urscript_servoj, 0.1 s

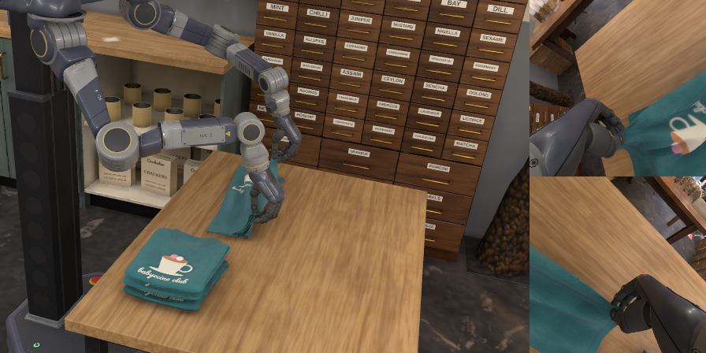R joints 24 54 -63 65 39 -78 24, 579 -143 867, -33 -3 -94, 94 11 -33, 0, tips 17 42 123, 22 58 125, 4 57 124, -12 53 122, -28 54 109. L joints 43 68 -94 78 56 -70 46, 540 213 868, -33 -3 -94, -94 -11 33, 0, tips 16 -41 122, 20 -57 125, 4 -57 124, -12 -52 121, -27 -54 110. Torso joints 628. Base. Camera 897 -1461 1642, -20 87 -44, 96 27 9
servoj([0.4258, 0.9381, -1.0982, 1.1313, 0.6885, -1.3655, 0.4120]) # right
rq_move(254) # right
set_thumb([0.017, 0.042, 0.123]) # right
set_index([0.022, 0.058, 0.125]) # right
set_middle([0.004, 0.057, 0.124]) # right
set_ring([-0.012, 0.053, 0.122]) # right
set_little([-0.028, 0.054, 0.109]) # right
servoj([0.7543, 1.1855, -1.6347, 1.3562, 0.9755, -1.2161, 0.8086]) # left
rq_move(254) # left
set_thumb([0.016, -0.041, 0.122]) # left
set_index([0.020, -0.057, 0.125]) # left
set_middle([0.004, -0.057, 0.124]) # left
set_ring([-0.012, -0.052, 0.121]) # left
set_little([-0.027, -0.054, 0.110]) # left
set_torso([0.628])
set_base([0.000, 0.000, 0.0000])

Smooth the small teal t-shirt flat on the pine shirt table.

servoj([0.3819, 0.9612, -1.0842, 1.0422, 0.7032, -1.3379, 0.3873]) # right
rq_move(255) # right
set_thumb([0.018, 0.056, 0.117]) # right
set_index([0.021, 0.047, 0.121]) # right
set_middle([0.004, 0.054, 0.123]) # right
servoj([0.7215, 1.1790, -1.6228, 1.2900, 0.9901, -1.2029, 0.7794]) # left
rq_move(255) # left
set_thumb([0.017, -0.056, 0.116]) # left
set_index([0.020, -0.046, 0.121]) # left
set_middle([0.004, -0.053, 0.123]) # left
set_ring([-0.012, -0.053, 0.121]) # left
set_base([0.000, 0.000, -0.0001])
